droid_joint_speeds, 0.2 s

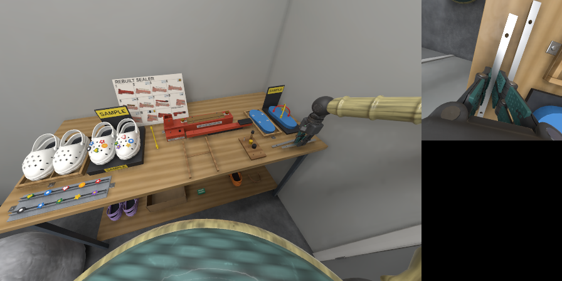R joints 129 56 32 101 -72 -63 -81, 723 -461 37, 0 0 -100, 94 35 0, 13. Torso joints 577. Base. Camera 131 4 608, 70 5 -71, 7 -100 0

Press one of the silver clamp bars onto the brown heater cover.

[0.06, -0.20, 0.08, 0.02, 0.15, -0.06, 0.14, 1.00, 0.000, 0.000, 0.000, 0.00]
